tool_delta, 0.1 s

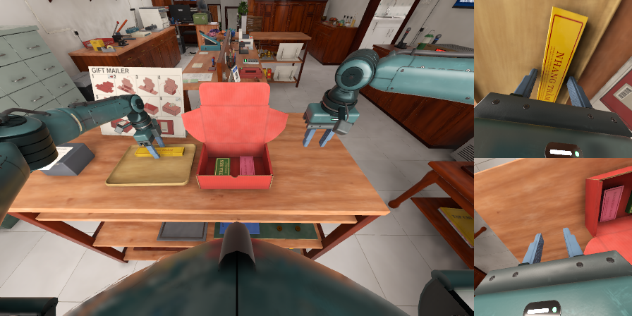R 234 308 370, -1 99 14, -100 -1 1, 40. L -333 459 499, 10 99 0, -2 0 100, 60. Base. Head 0 46. Camera 481, 0 71 70, 100 0 0

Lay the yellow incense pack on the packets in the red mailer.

R500500500 L500500500500500500460 B500500500 E500500
